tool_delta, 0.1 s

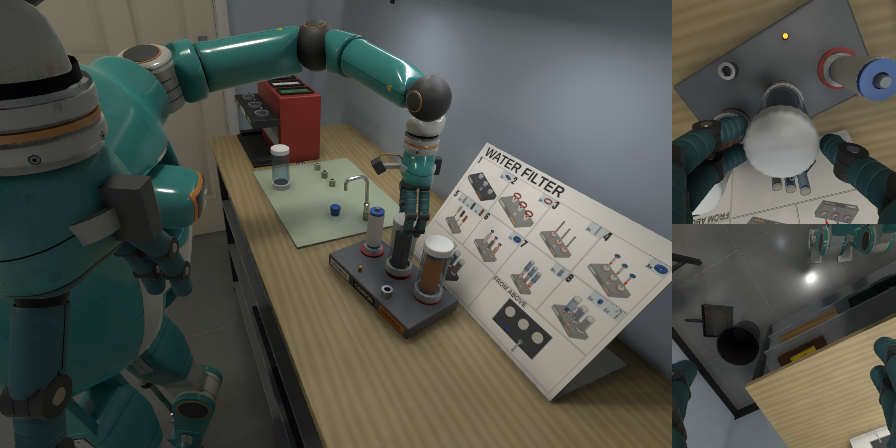R -132 221 163, 0 100 0, 4 0 100, 126, tips 0 -75 146, 12 74 147, -12 74 147. L 159 405 627, 0 100 0, -5 0 100, 53, tips 0 35 145, 12 -34 147, -12 -34 147. Base. Camera 571, 3 56 83, 100 -5 0

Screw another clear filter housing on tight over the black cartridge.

L500500500500500466481t500495500i500505500m500505500
